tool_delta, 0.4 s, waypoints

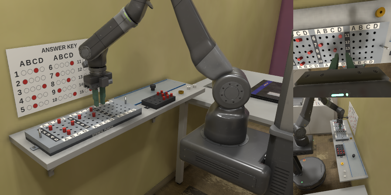R -189 409 1004, 0 100 0, 66 0 75, 22. Base. Camera 498, 0 36 93, 100 -1 0

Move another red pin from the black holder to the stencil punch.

R465648492500500500500 B500500500
